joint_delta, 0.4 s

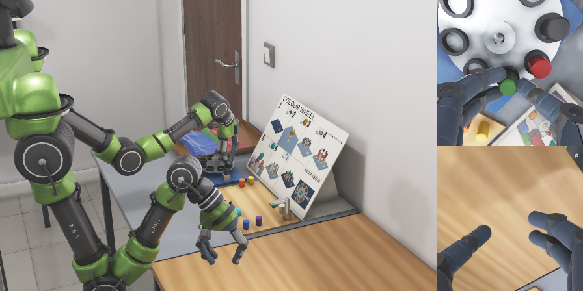R joints 12 8 142 -17 -108 -162, 446 -324 142, 9 0 -100, -77 64 -7, 40, tips 0 -29 145, 12 27 146, -12 28 147. L joints 9 39 76 -15 -77 -158, 728 351 63, 1 0 -100, 84 54 1, 11, tips 0 14 146, 12 -13 147, -12 -14 146. Torso joints 507. Base. Camera 15 -1468 972, 32 86 -40, 93 -36 -2

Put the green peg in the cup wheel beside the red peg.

R500500500500500500499t500500500i500499500m500500500 L500500500500500500502t500502500i500498500m500498500 B500500500
